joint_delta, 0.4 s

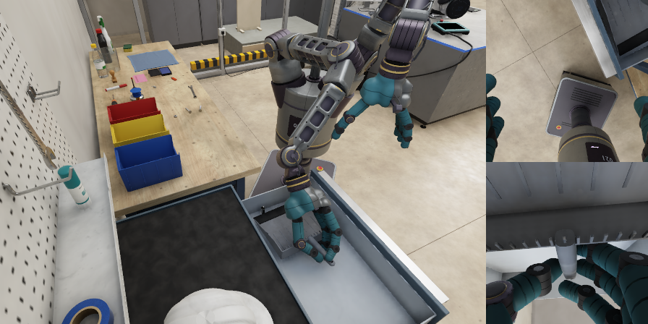R joints -52 91 -67 82 -55 -54 -8, 906 227 869, 49 54 -68, -70 71 6, 16, tips 0 -20 231, 37 10 233, 0 24 234, -37 -2 229. L joints -19 8 -21 115 -20 59 116, 539 290 1136, 0 0 -100, 29 -96 0, 202, tips 0 120 232, 37 -117 234, 0 -117 234, -37 -117 234. Torso joints 92. Camera 1485 149 1741, -70 -26 -66, -35 94 0

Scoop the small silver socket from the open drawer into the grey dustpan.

R496500494516503488502485t500519492i500492497m500476490r500500500 L500500500501500499501500
